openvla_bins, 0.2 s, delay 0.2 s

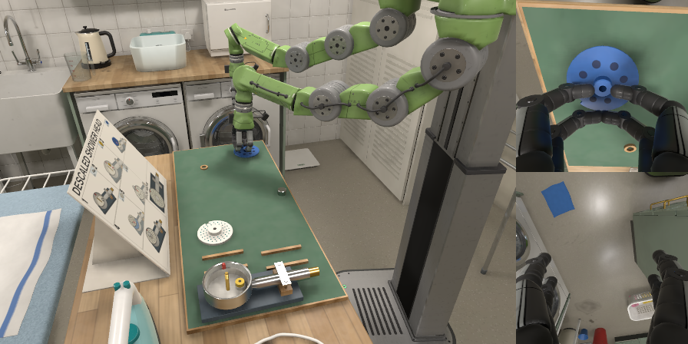R -84 -332 1622, 3 85 52, 3 52 -85, 126, tips 18 -74 147, 18 74 147, -18 74 147, -18 -74 147. L -60 -80 1320, -7 86 50, 24 51 -83, 17, tips 18 17 131, 18 -16 131, -18 -6 130, -18 6 130. Base. Camera 653, -2 -85 -53

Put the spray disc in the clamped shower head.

128 128 128 128 128 128 255 128 128 128 128 128 128 128 128 128 128 128 128 127 139 96 129 136 133 5 128 128 128 128 128 128 128 128 128 128 128 128 128 128 128
